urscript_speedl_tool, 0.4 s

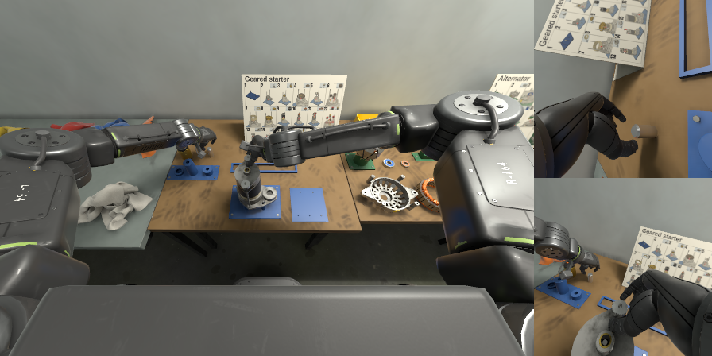R -56 417 352, -50 87 0, 1 0 100, 20, tips 12 17 104, 13 62 105, 5 37 62, -9 34 53, -18 33 49. L -251 557 540, -29 93 23, -62 0 -79, 21, tips 13 -16 104, 13 -63 106, 5 -37 63, -8 -34 56, -18 -33 50. Base. Head 0 56. Camera 624, 0 83 56, 100 0 0

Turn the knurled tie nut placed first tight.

speedl(in_tool([-0.003, 0.002, 0.005, 0.23, 0.00, -0.44]), a=5) # right
rq_move(191) # right
set_thumb([0.000, 0.000, 0.000]) # right
set_index([0.000, 0.000, 0.000]) # right
set_middle([0.000, 0.000, 0.000]) # right
set_ring([0.000, 0.000, 0.003]) # right
set_little([-0.001, -0.003, 0.003]) # right
speedl(in_tool([0.000, 0.000, 0.000, 0.00, 0.00, 0.00]), a=5) # left
rq_move(190) # left
set_thumb([0.000, 0.000, 0.000]) # left
set_index([0.000, 0.000, 0.000]) # left
set_middle([0.000, 0.000, 0.000]) # left
set_ring([0.000, 0.000, 0.000]) # left
set_little([0.000, 0.000, 0.000]) # left
set_base([0.000, 0.000, 0.000])
set_head([0.00, 0.00])
